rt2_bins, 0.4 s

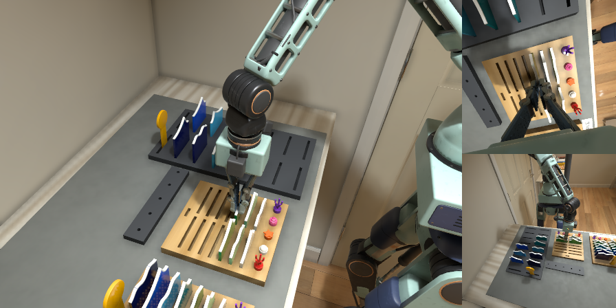R 453 186 80, 0 0 -100, -100 -1 0, 5. Base. Camera 308 710 688, 23 -72 -65, -94 -34 4

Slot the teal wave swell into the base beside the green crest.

0 128 128 128 128 128 128 218 128 128 128
